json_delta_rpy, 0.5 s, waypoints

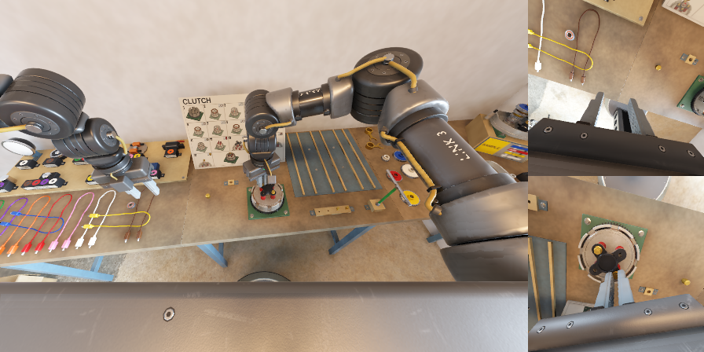R 474 8 112, 0 0 -100, -52 85 0, 9. L 385 345 194, 0 0 -100, 22 -98 0, 43. Base. Head 0 54. Camera 123 1 640, 58 0 -81, 0 -100 0

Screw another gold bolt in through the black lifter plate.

{"right": {"position": {"x": 0.5, "y": -1.2, "z": 0.3}, "rotation": {"roll": -0.1, "pitch": 0.0, "yaw": 0.3}, "grip": 0.20}, "left": {"position": {"x": -0.4, "y": 0.5, "z": 0.0}, "rotation": {"roll": 0.1, "pitch": 0.1, "yaw": -0.8}}}
